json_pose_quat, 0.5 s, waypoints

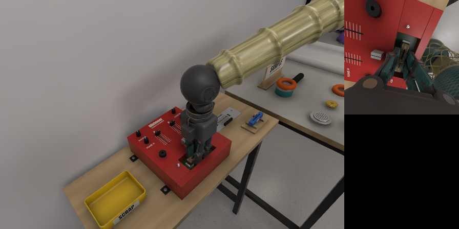R 512 -86 79, 0 0 -100, -98 -18 0, 20. Camera 208 162 564, 66 -37 -65, -54 -84 -6
{"arm": {"position": [0.512, -0.086, 0.079], "rotation": [0.001, -0.768, 0.640, -0.001], "gripper": 0.020}}

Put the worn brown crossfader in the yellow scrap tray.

{"arm": {"position": [0.512, -0.085, 0.078], "rotation": [0.002, -0.768, 0.640, -0.002], "gripper": 0.008}}
